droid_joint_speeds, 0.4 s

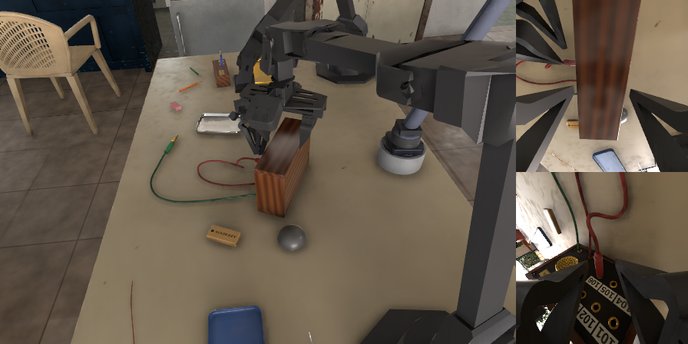R joints 51 31 89 54 43 -154, 324 28 59, -15 68 -72, -24 -73 -64, 32. L joints 61 15 87 1 77 131, 269 94 134, -1 -1 -100, -95 32 0, 66. Camera 266 628 545, 8 -73 -68, -100 -6 -5

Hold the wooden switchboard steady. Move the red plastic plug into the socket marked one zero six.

[-0.09, -0.24, 0.09, -0.10, 0.15, 0.11, 0.51, 0.00, -0.06, -0.28, 0.00, 0.34, 0.00, 0.00]
